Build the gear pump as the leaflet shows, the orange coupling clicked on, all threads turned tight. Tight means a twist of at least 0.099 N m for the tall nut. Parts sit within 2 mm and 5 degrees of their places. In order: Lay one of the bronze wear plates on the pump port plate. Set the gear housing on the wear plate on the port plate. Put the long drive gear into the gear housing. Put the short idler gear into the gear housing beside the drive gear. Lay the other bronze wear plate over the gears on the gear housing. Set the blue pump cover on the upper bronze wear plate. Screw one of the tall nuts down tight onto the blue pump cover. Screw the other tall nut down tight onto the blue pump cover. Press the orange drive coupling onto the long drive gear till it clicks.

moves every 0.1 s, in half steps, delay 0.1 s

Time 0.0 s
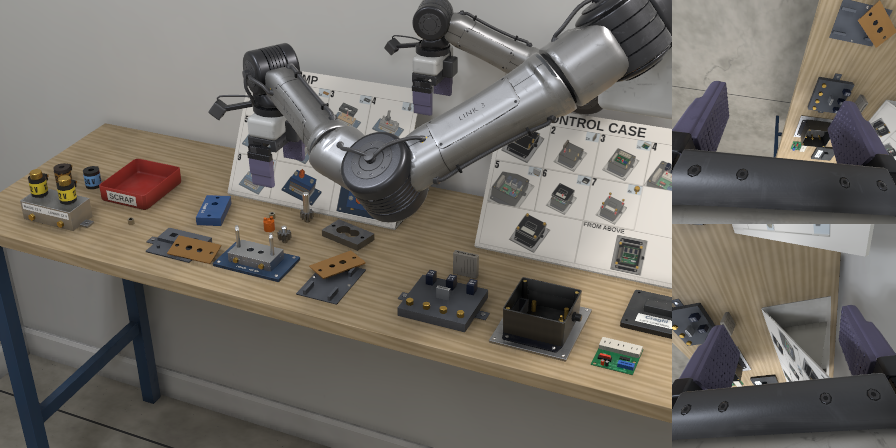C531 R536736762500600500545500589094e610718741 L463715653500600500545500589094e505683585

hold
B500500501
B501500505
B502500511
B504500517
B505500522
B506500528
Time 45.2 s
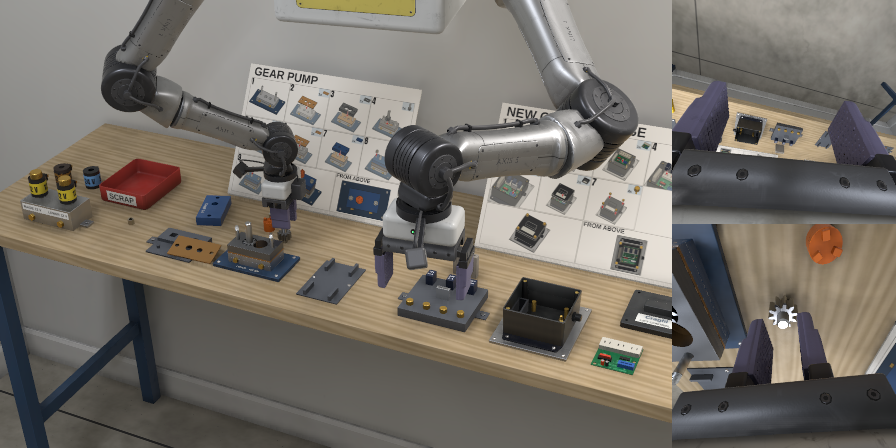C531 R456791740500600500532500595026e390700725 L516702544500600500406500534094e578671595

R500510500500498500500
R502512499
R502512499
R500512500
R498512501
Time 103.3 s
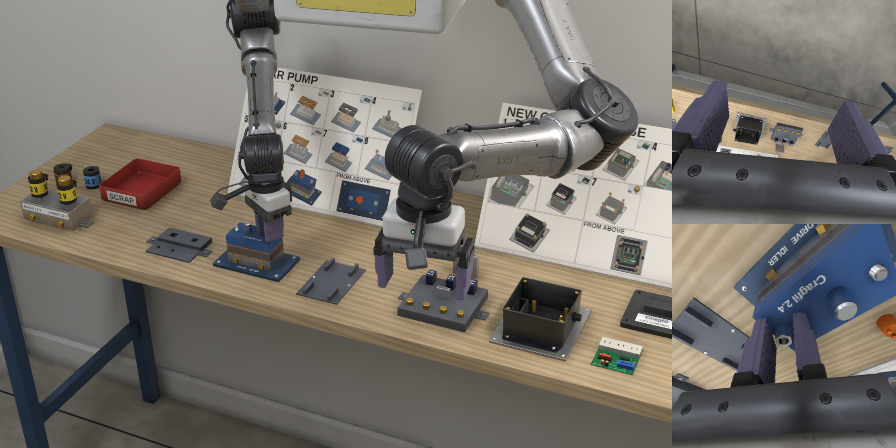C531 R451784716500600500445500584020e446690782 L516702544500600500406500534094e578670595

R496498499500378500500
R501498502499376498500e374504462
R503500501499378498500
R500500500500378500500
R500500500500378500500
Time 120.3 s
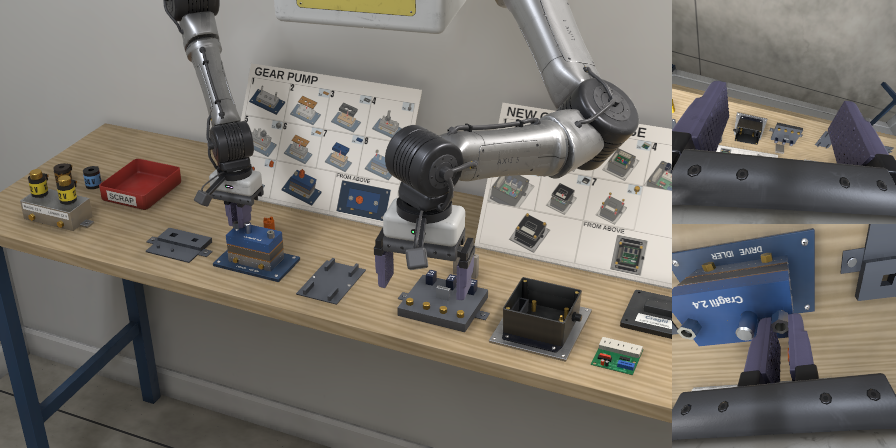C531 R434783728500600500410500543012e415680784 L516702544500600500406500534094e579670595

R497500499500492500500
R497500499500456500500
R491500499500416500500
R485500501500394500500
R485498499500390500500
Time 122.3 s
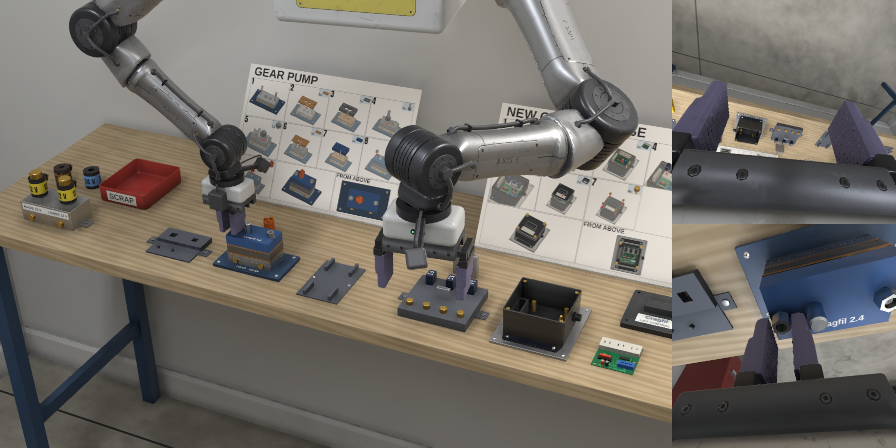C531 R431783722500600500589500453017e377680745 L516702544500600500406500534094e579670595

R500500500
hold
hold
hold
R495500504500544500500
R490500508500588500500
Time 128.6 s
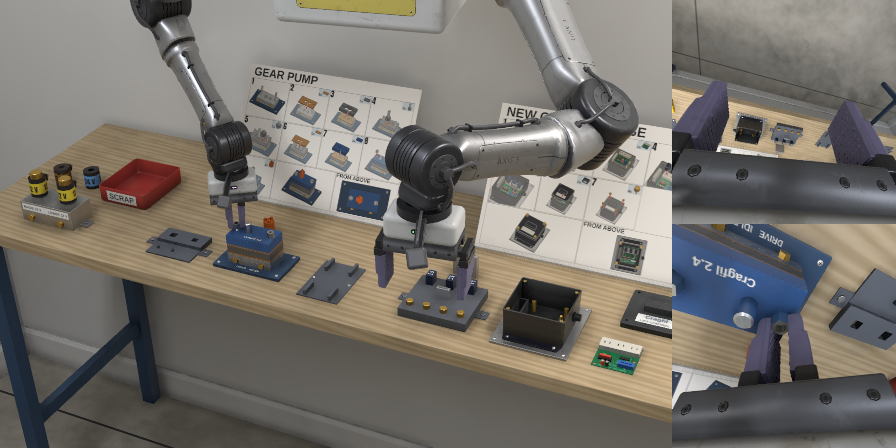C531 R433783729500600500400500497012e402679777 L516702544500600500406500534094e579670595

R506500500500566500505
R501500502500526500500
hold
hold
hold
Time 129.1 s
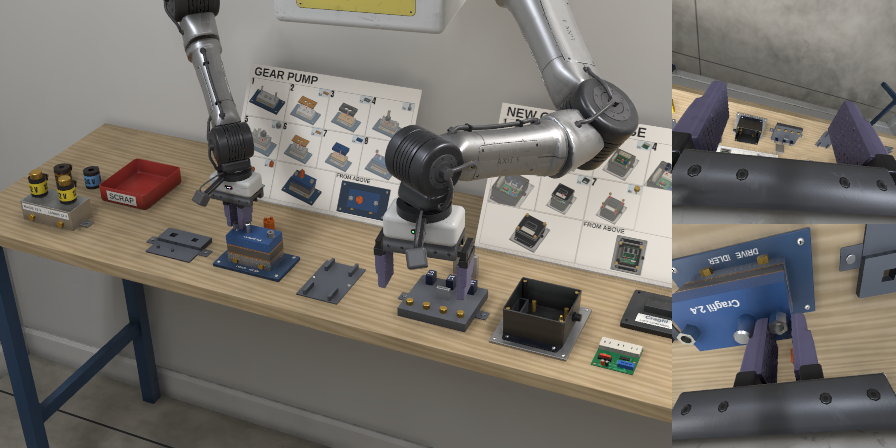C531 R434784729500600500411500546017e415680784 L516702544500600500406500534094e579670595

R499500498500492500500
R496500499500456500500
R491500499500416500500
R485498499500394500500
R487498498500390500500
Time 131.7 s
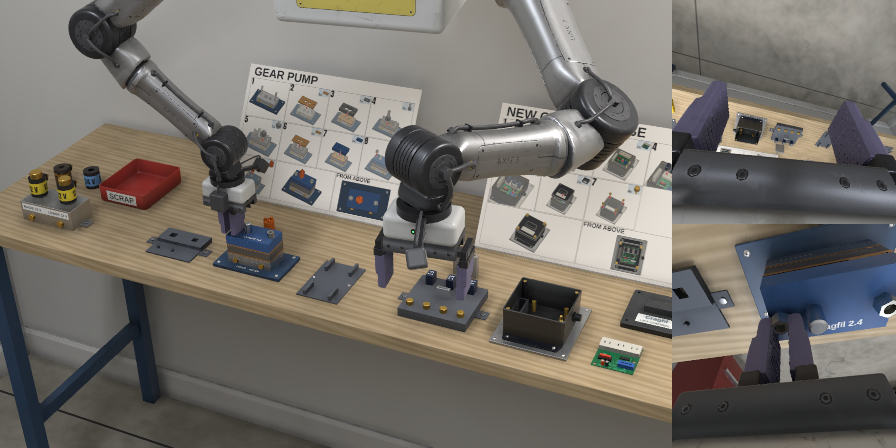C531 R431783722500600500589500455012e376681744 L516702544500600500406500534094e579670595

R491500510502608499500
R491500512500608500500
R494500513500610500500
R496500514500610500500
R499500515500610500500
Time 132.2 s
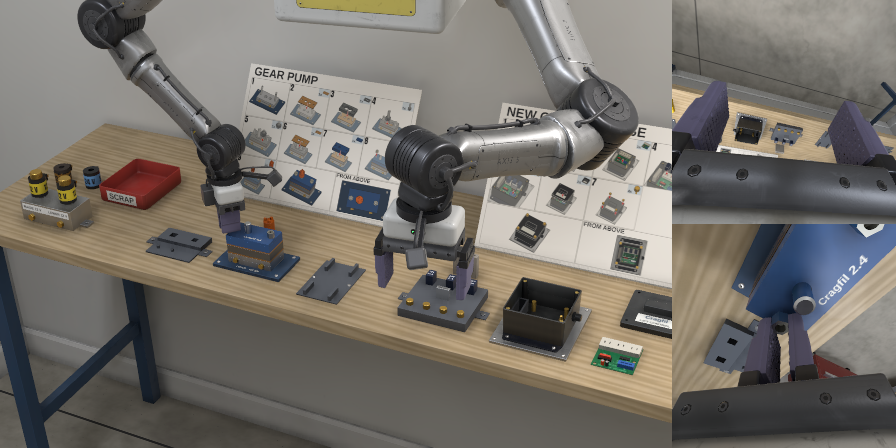C531 R429783724500600500522500402012e380679754 L516702544500600500406500534094e579670595

R501500515500610500500
R505500513500610500500
R507500513500610500500
R508500510500610500500
R510500509499610498500
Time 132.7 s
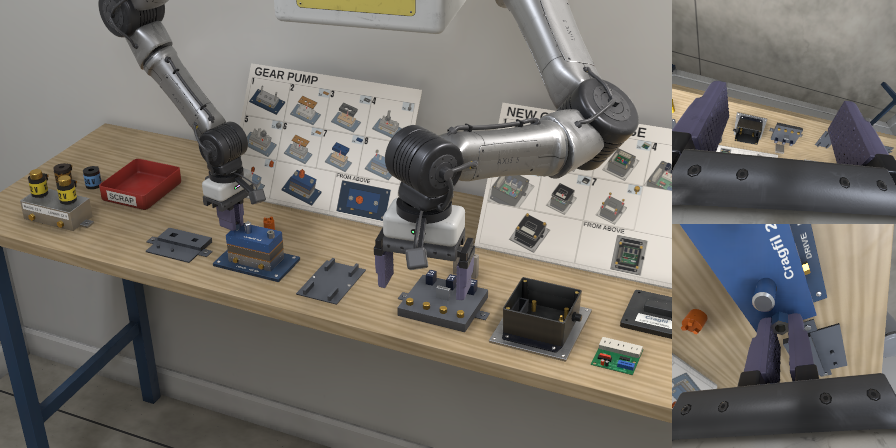C531 R430784728500600500431500427012e388678766 L516702544500600500406500534094e579670595

R511500507499608498500
R512500504500610500500
R513500500502610499500
R510500499502604499510
R506500500500566500505
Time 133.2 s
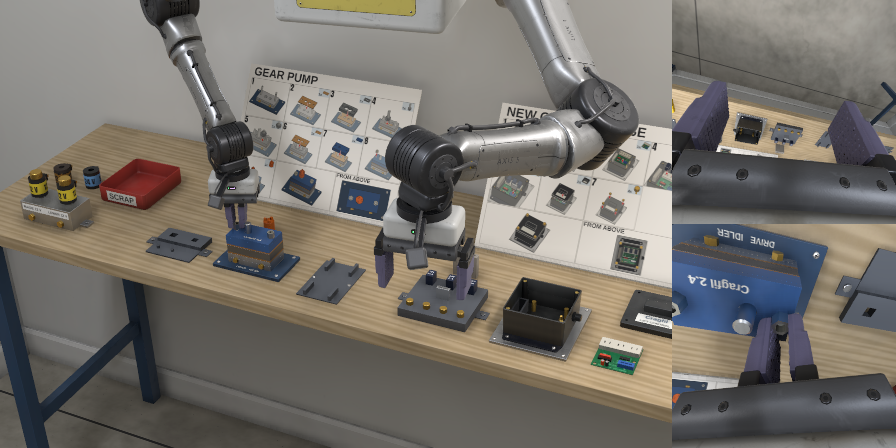C531 R433784729500600500401500517012e406679779 L516702544500600500406500534094e579670595

R503500501500526500500
R499500503
R500500500500492500500
R496500499500456500500
R492500501500416500500
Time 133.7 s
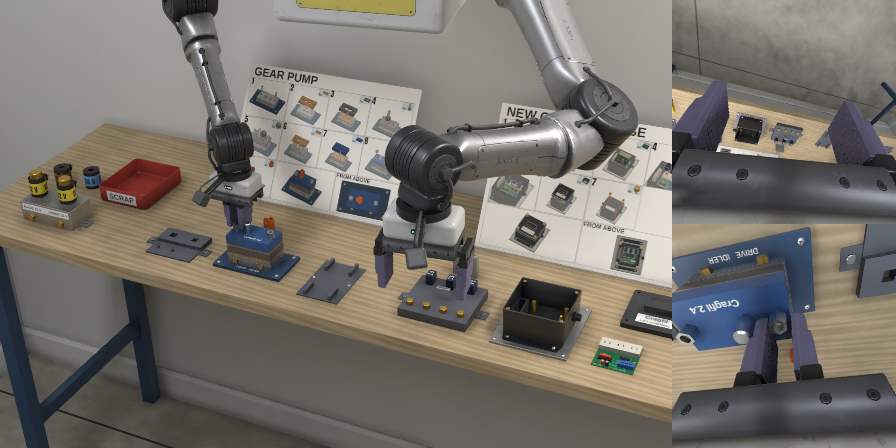C531 R434784729500600500410500544017e413680783 L516702544500600500406500534094e578670595

R485500499500392500500
R487500498500388500500
R488500496500390500500
R489498493500392500500
R489500493502392499500
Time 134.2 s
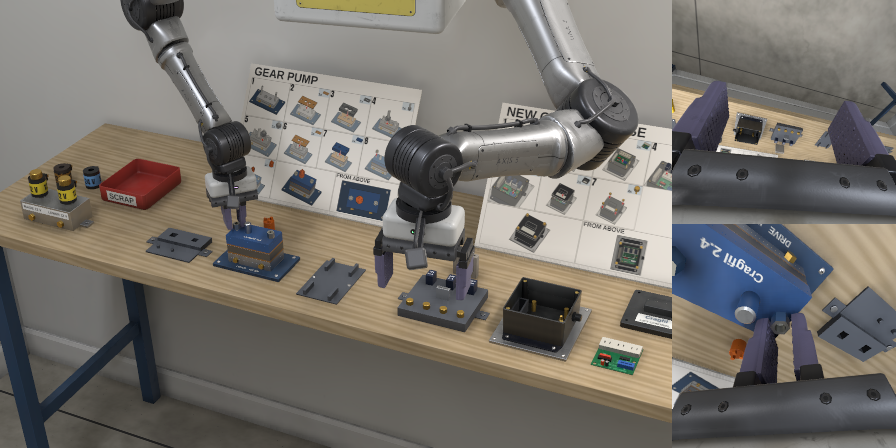C531 R431784728499600500409499459017e394679771 L516702544500600500406500534094e578670595

R490500491502390499500
R493500487500390500500
R497500486499392498500
R500500487500392500500
R500500487500390500500
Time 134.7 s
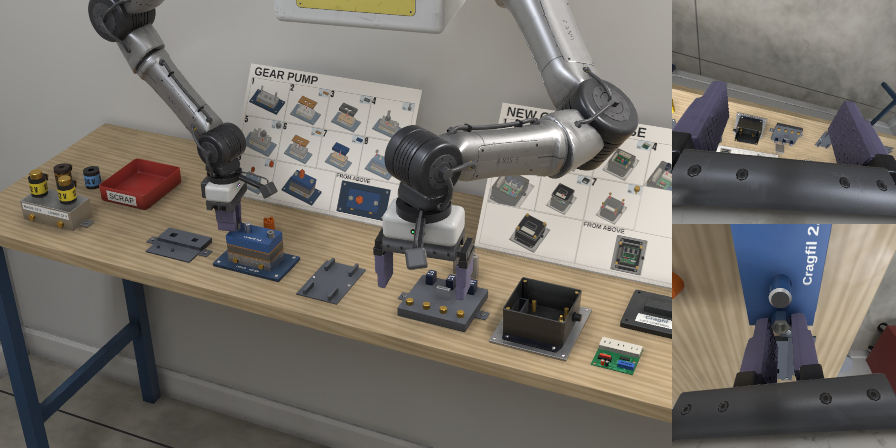C531 R429784726500600500483500402017e383679758 L516702544500600500406500534094e578670595

R504500488500390500500
R506500487500390500500
R509500488500390500500
R509500490500396500483
R507500495500434500500
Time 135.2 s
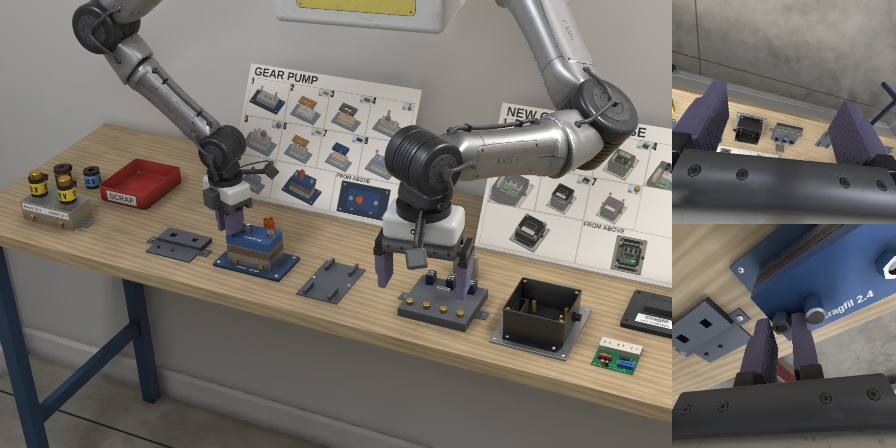C531 R430784723500600500572500431017e377680747 L516702544500600500406500534094e579670595

hold
R501500502502496499500
hold
hold
hold
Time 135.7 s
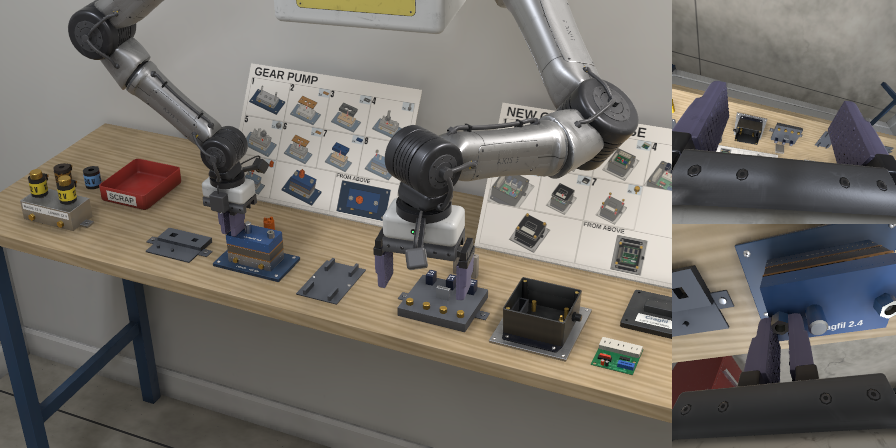C531 R431784722500600500590500456012e376681744 L516702544500600500406500534094e579670595

hold
R495500504500544500500
R490500508500588500500
R491500512500608500500
R492500513500610500500
R495500515500610500500
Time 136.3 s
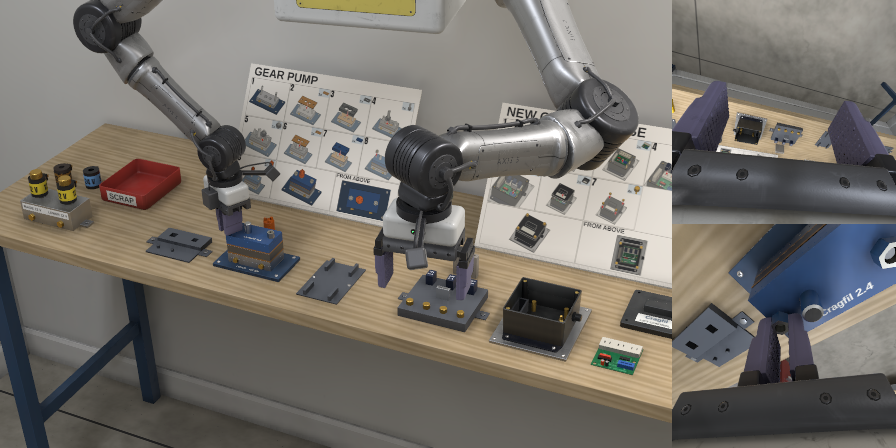C531 R430784723500600500550500413012e378680749 L516702544500600500406500534094e579670595

R496500514500610500500
R501500515500610500500
R503500514500610500500
R505500513500610500500
R507500513500612500500
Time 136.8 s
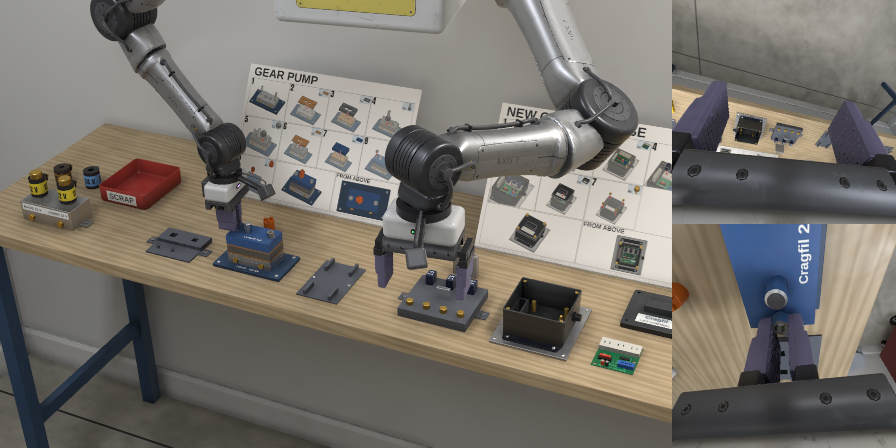C531 R430784727500600500456500410012e384679760 L516702544500600500406500534094e579670595

R510500509500610500500
R511500507500610500500
R512500504500610500500
R511500502499610498500
R513500500499610498500
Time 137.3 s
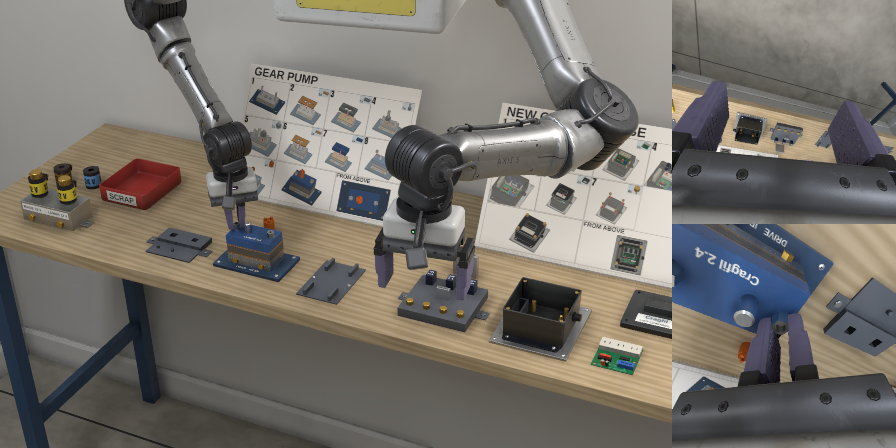C531 R432784729500600500401500488012e397679774 L516702544500600500406500534094e579670595

R512500498500602500510
R506500500500566500505
R502500499500526500500
hold
R500500500499492498500
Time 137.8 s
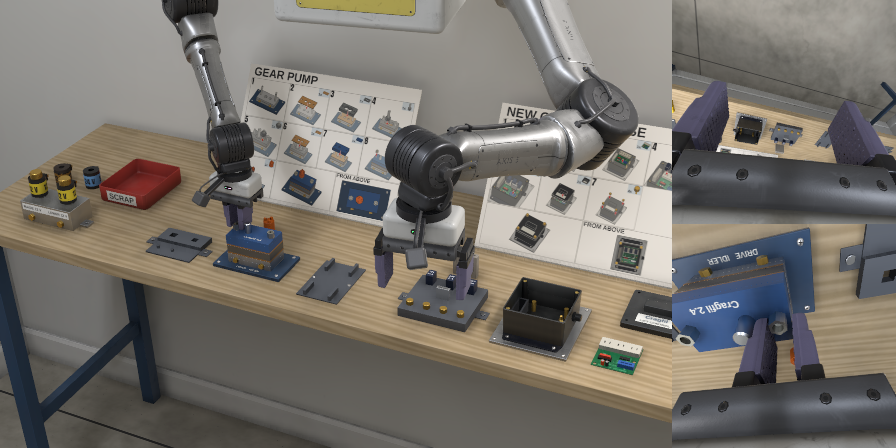C531 R434784729500600500411500546017e414680783 L516702544500600500406500534094e579670595

R496500501499454498500
R490498501500414500500
R485498499500394500500
R487500498500390500500
R487500498500390500500
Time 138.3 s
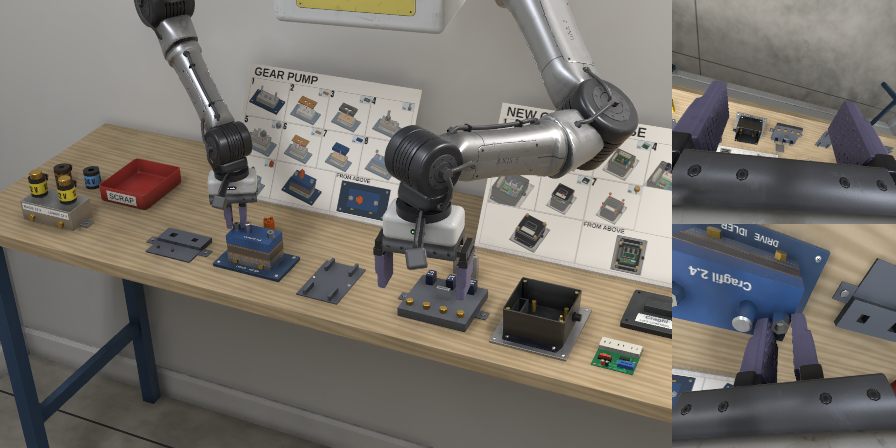C531 R432784729500600500401500488017e402679777 L516702544500600500406500534094e578670595

R490500495500390500500
R488500491500392500500
R492500488500390500500
R493500487500392500500
R496500489500392500500
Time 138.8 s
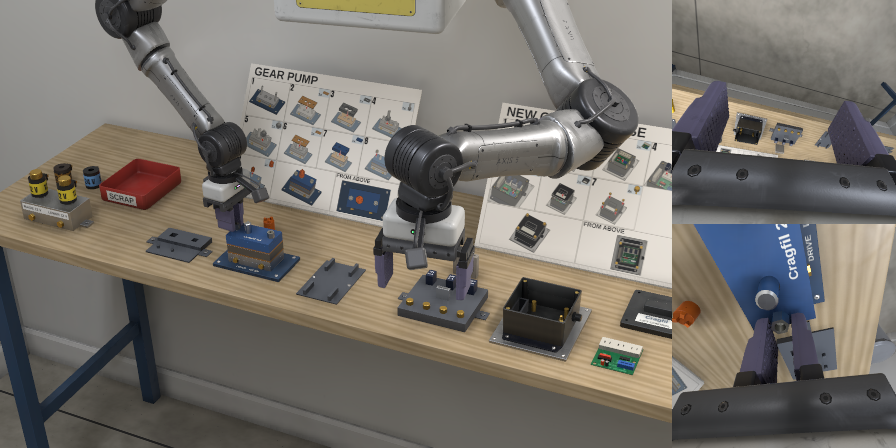C531 R430784727500600500455500411017e386678763 L516702544500600500406500534094e579670595

R500500487500390500500
R502500487500390500500
R504500486500390500500
R506500487500392500500
R509498488500390500500
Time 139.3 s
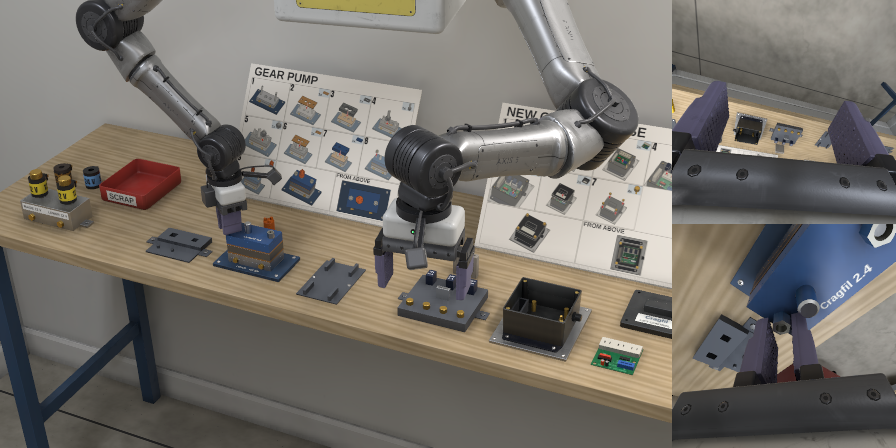C531 R430784724500600500549500413017e379679751 L516702544500600500406500534094e579670595

R510500492500396500483
R505500496500434500500
hold
hold
R500500500
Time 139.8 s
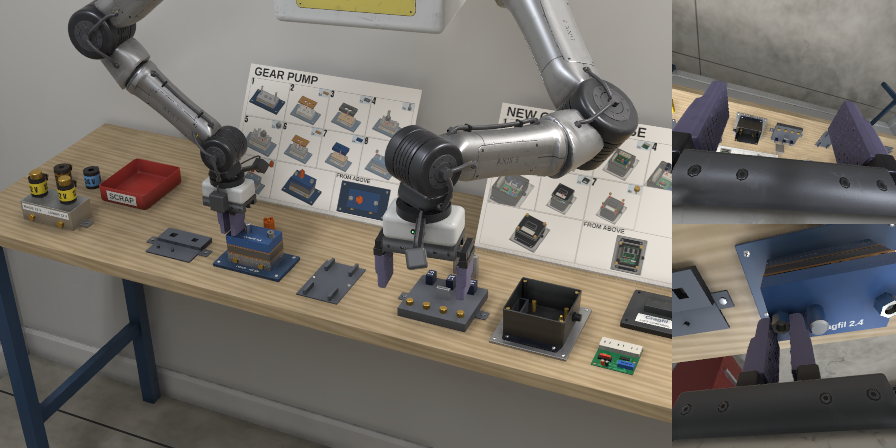C531 R431784722500600499589500455013e376681744 L516702544500600500406500534094e579670595

hold
hold
hold
R495500504500542500500
R492500507502586499500
R491500510502608499500
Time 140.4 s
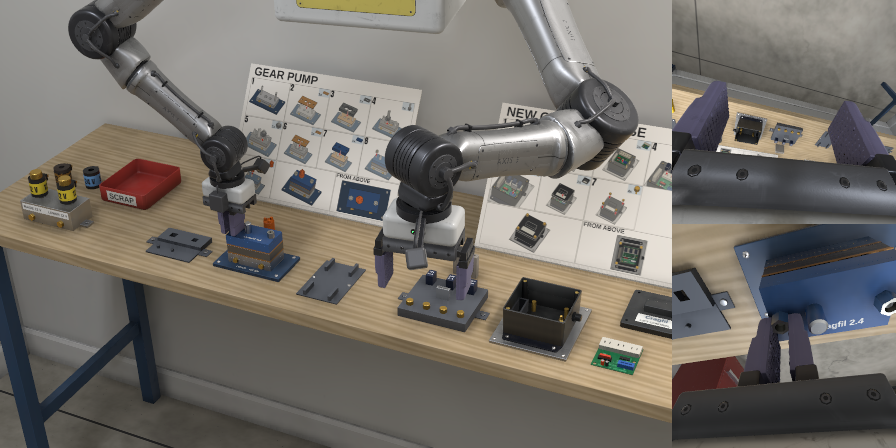C531 R431784722500600499584500446012e377680745 L516702544500600500406500534094e579670595

R491500512500610500500
R494500513500610500500
R496500514500610500500
R501500515500610500500
R503500514502610499500
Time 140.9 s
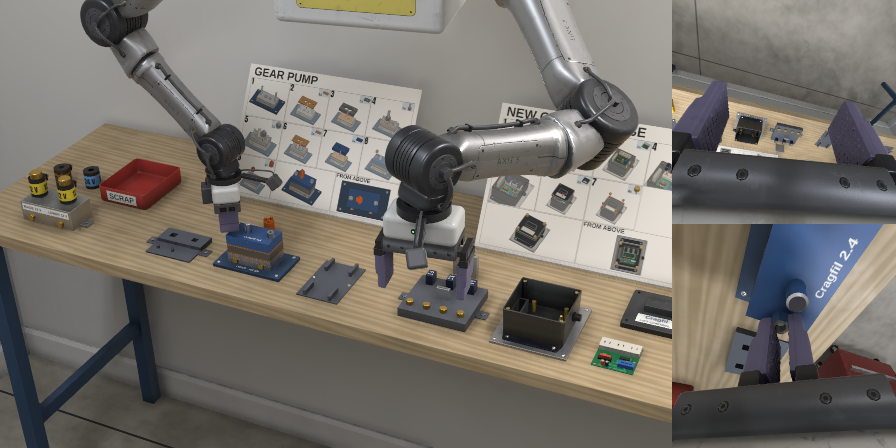C531 R429784725500600500503500400012e381679756 L516702544500600500406500534094e579670595

R505500513502610499500
R507500513500610500500
R510500509500610500500
R511500507500608500500
R512500504499608498500
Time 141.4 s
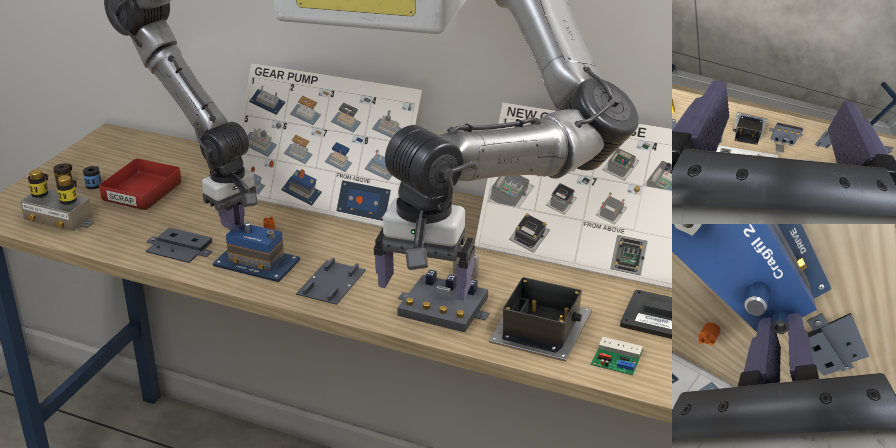C531 R431784728500600500418500443012e391678768 L516702544500600500406500534094e579670595

R511500502499610498500
R513500500500610500500
R512500498500602500510
R506500500500566500505
hold
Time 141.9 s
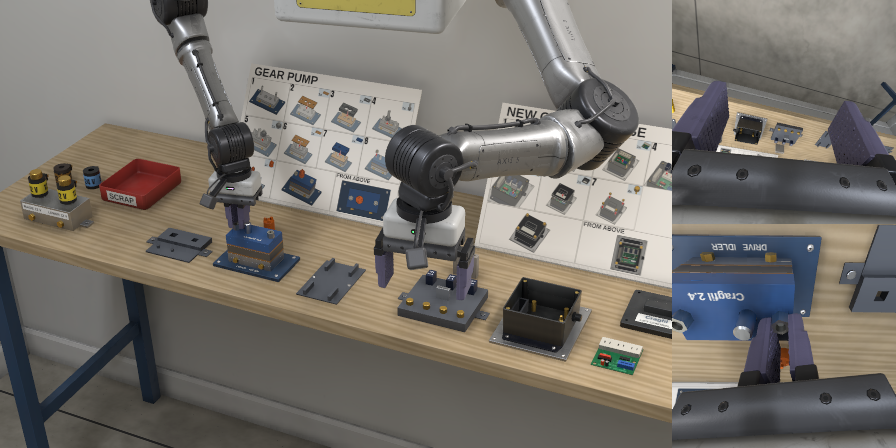C531 R434784728500600500406500535012e410680781 L516702544500600500406500534094e579670595

hold
hold
hold
R500500500500492500500
R496500499500456500500
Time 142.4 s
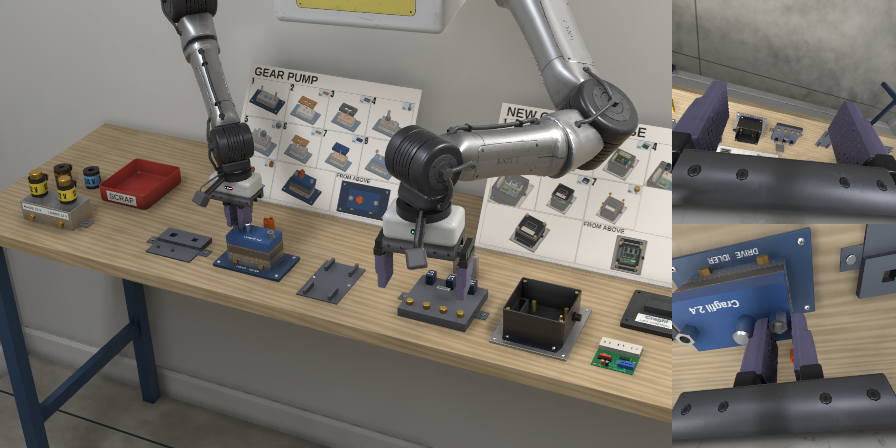C531 R434784729500600500411500545017e413680783 L516702544500600500406500534094e578670595

R491500499500416500500
R485500499500394500500
R487498500499390498500
R487498498500390500500
R487500494500392500500
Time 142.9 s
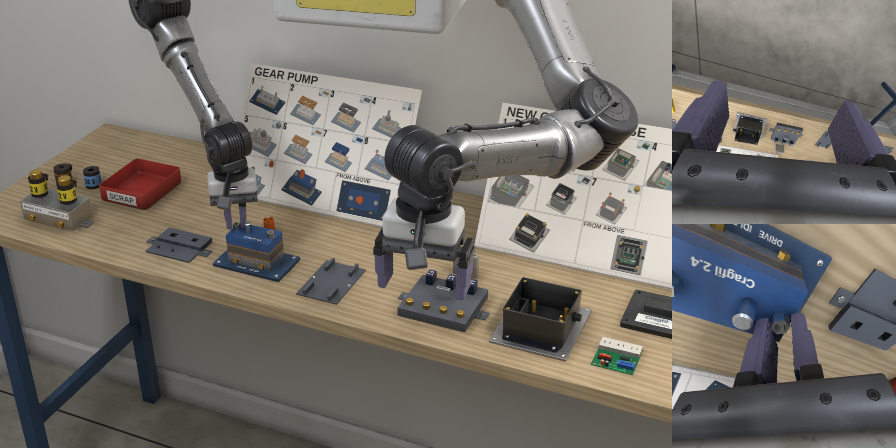C531 R432784729500600500403500478017e397679774 L516702544500600500406500534094e578670595

R490500491500392500500
R492500490502392499500
R494500489500390500500
R495500487500390500500
R500500487500390500500
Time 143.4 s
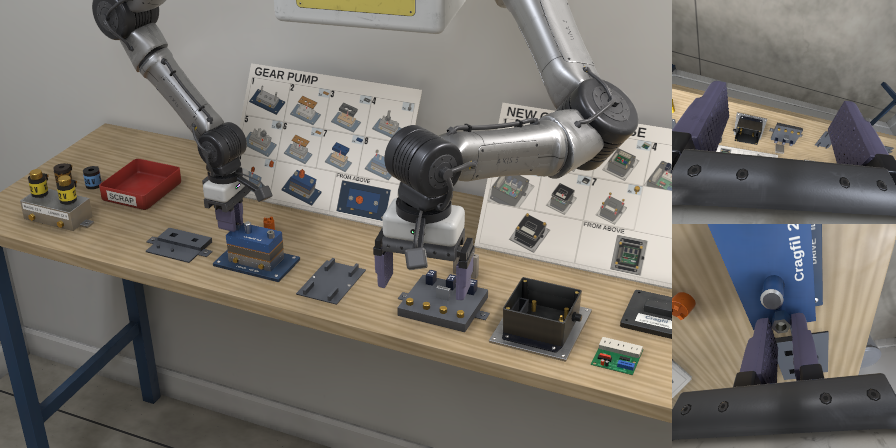C531 R429784726500600500464500407017e384678760 L516702544500600500406500534094e579670595

R501500485500390500500
R504500486500390500500
R506500487500390500500
R509500490500390500500
R510500492500398500483
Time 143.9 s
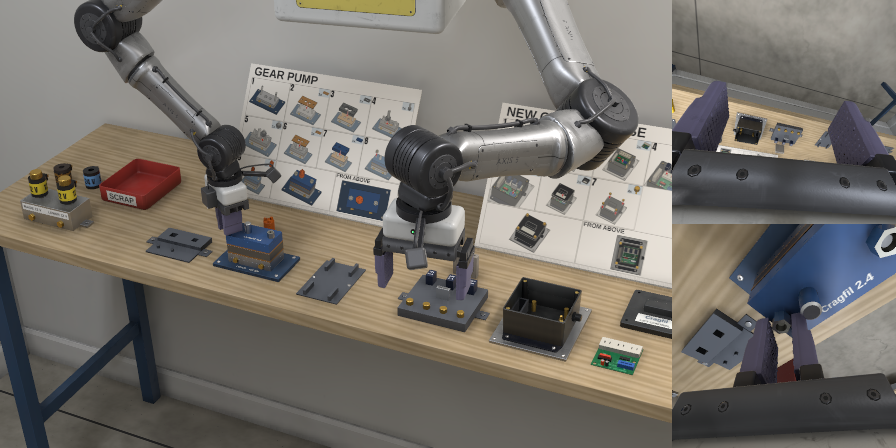C531 R430784723500600500558500418017e378680749 L516702544500600500406500534094e579670595

R507500495500434500500
hold
hold
hold
hold
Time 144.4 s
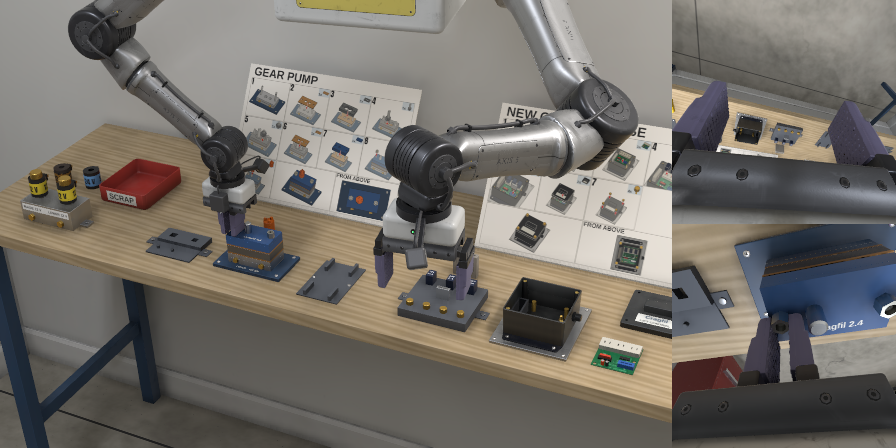C531 R431784722500600500589500455012e376681744 L516702544500600500406500534094e579670595

hold
hold
R495500504500542500500
R492500507502586499500
R491500510502610499500
R491500512500610500500
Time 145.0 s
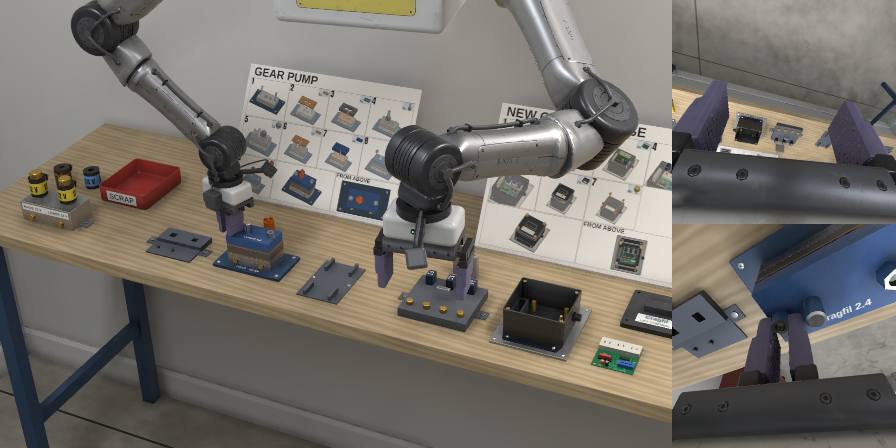C531 R430784723500600500566500425012e377680747 L516702544500600500406500534094e579670595

R494500513500610500500
R496500514500610500500
R501500515500610500500
R503500514500610500500
R505500513500608500500
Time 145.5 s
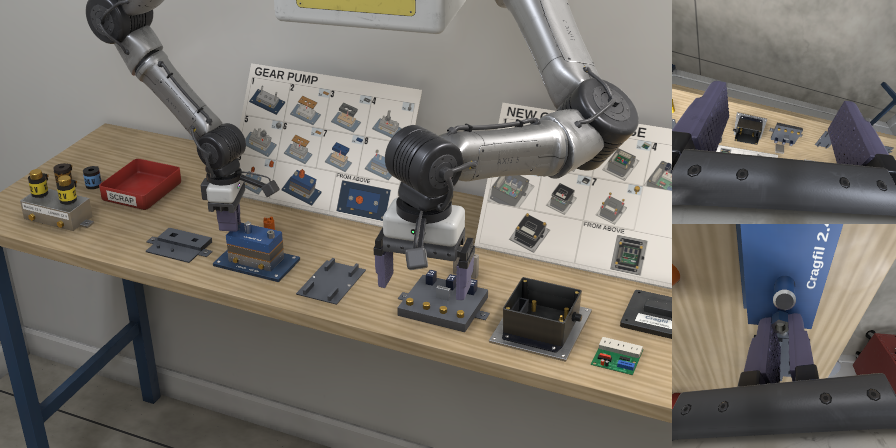C531 R429784726500600500473500404012e382679758 L516702544500600500406500534094e579670595

R507500513500608500500
R510500509500610500500
R512500509500610500500
R512500504500610500500
R511500502500610500500
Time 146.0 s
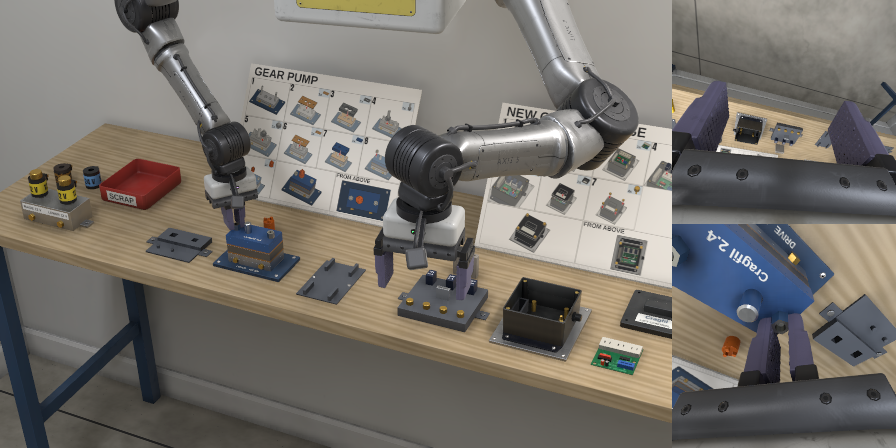C531 R432784728500600500405500468012e394679771 L516702544500600500406500534094e579670595

R513500500499610498500e574506548
R512500498500602500510e577506543
R506500500500566500505
hold
hold
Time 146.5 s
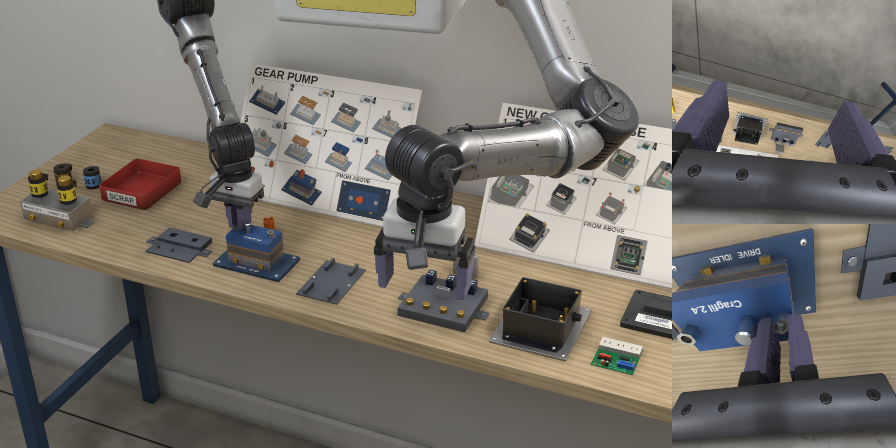C531 R434784728500600500411500545012e412680782 L516702544500600500406500534094e578670595

hold
hold
R499500498500492500500
R496500499500456500500
R492500501500416500500
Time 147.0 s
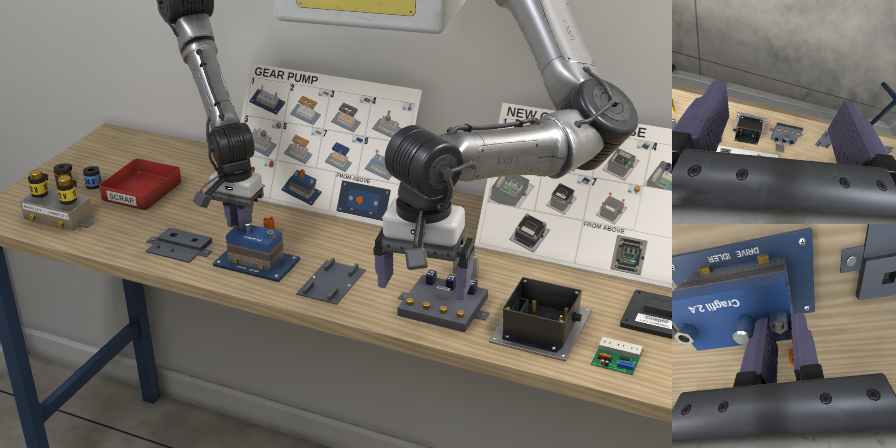C531 R434784729500600500409500541017e411680782 L516702544500600500406500534094e578670595

R485498501500394500500
R487498498499392498500
R486500496499392498500
R487500494500390500500
R491500493500390500500
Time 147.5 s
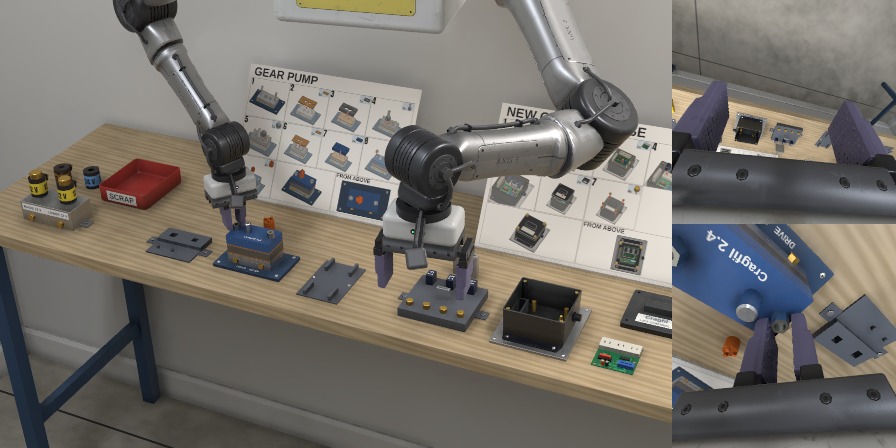C531 R431784728500600500413500451017e393679770 L516702544500600500406500534094e579670595

R492500490500392500500
R493500487500390500500
R495500487500390500500
R500500487500390500500
R500500487500390500500
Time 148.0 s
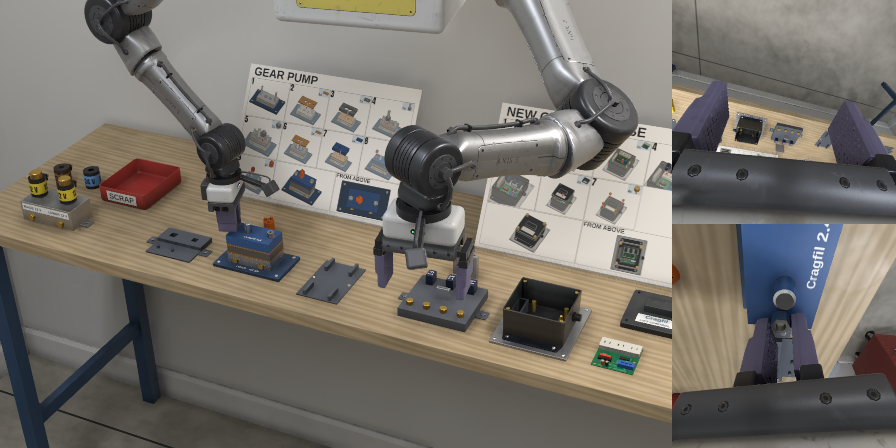C531 R429784725500600500493500400017e382679757 L516702544500600500406500534094e578670595

R504500488500390500500
R506500487500390500500
R509500490500390500500
R509500490500398500483
R506498494500436500500
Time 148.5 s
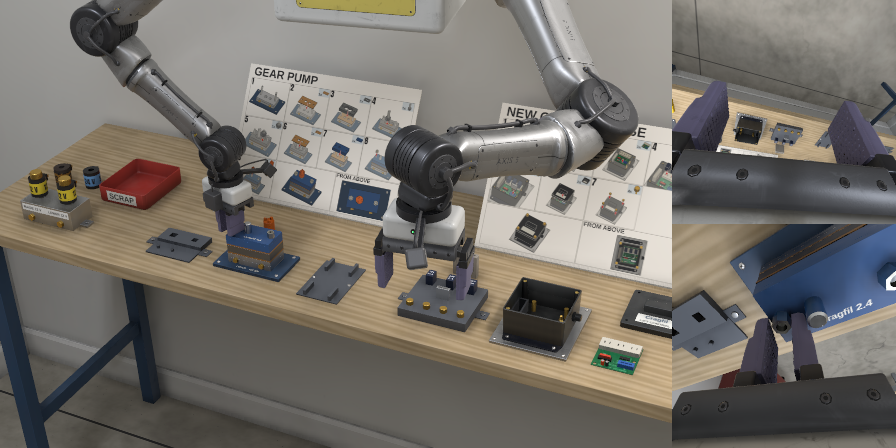C531 R430784723500600500579500438017e377680746 L516702544500600500406500534094e579670595

R503498497500474500500
R501500502
hold
hold
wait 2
R496502506500540500500
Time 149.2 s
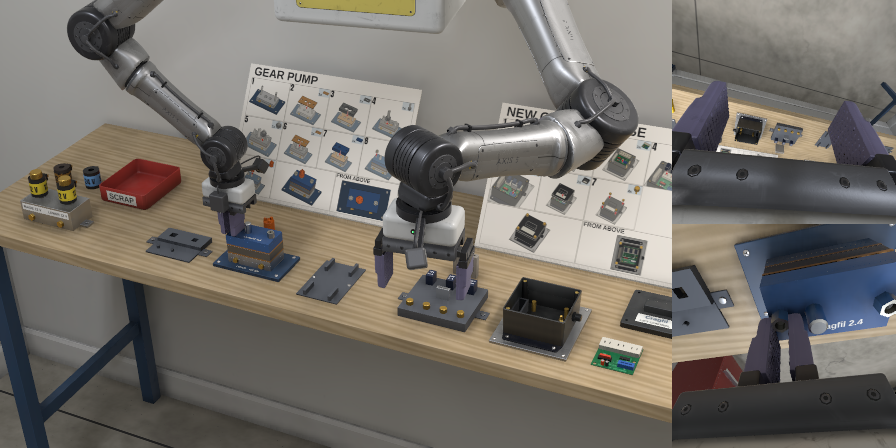C531 R431784722500600500589500455012e376681743 L516702544500600500406500534094e579670595

R492502507500582500500
R491502512500604500500
R494502513500604500500
R496502514500604500500
R498502513500604500500
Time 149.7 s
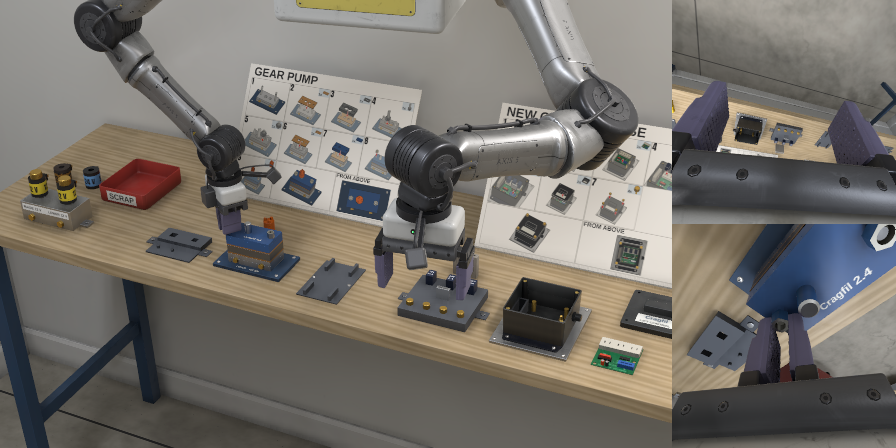C531 R429784724500600500537500407012e378679750 L516702544500600500406500534094e579670595

R501502515500606500500
R503502514500606500500
R505502513500604500500
R507502513499604498500
R510502509499604498500
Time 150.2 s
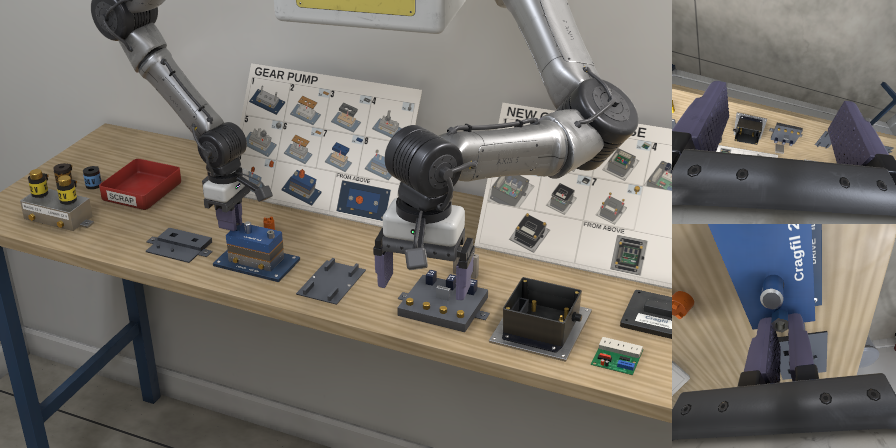C531 R430784727500600500448500414012e384678761 L516702544500600500406500534094e579670595

R512502509500604500500
R513502506500606500500
R512502504500604500500
R511502502499594498500
R511502500499582498500
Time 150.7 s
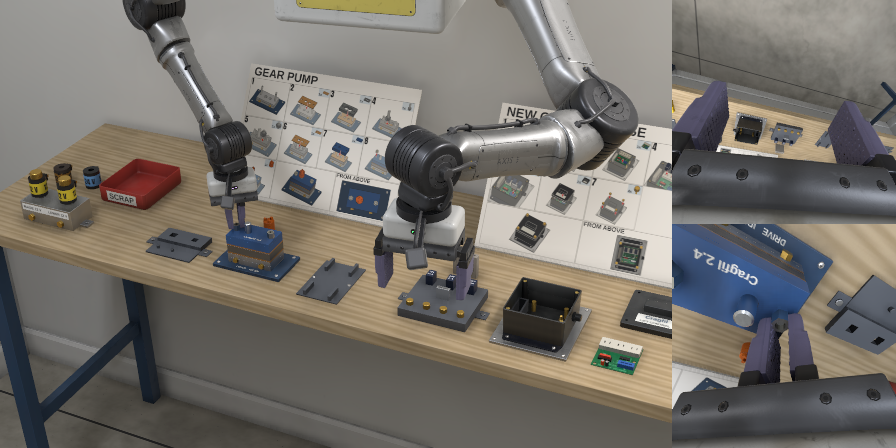C531 R432784729500600500401500489012e397679773 L516702544500600500406500534094e579670595

R508502499500578500500
R508502497500576500500e558506530
R508502497500576500500
R507502495500572500500
R503502497500550500500
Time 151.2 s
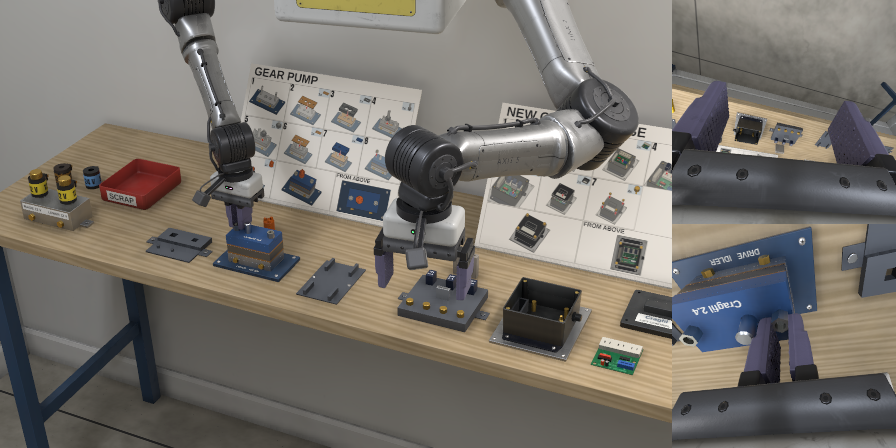C531 R435784728500600500415500552012e412680782 L516702544500600500406500534094e579670595

hold
hold
R498502501502504499510
R498502501502504499505
hold
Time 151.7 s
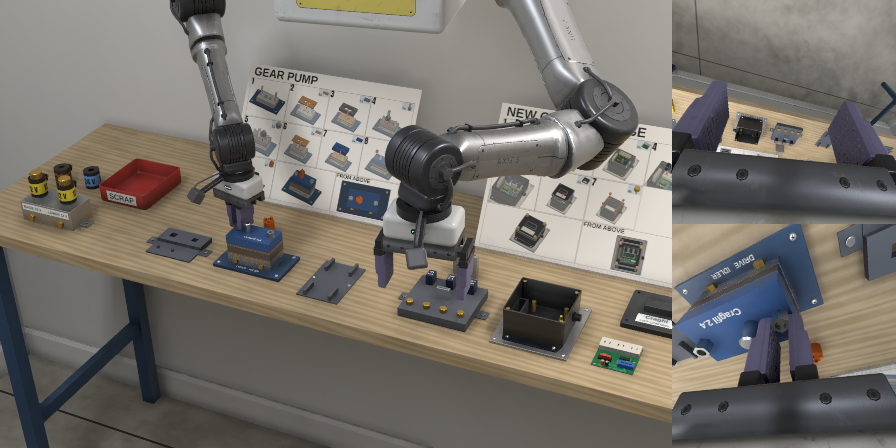C531 R435784728500600500423500564013e418681784 L516702544500600500406500534094e579670595

R500500500500502500500
hold
hold
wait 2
R499478498500500500519
R501458502500496500500
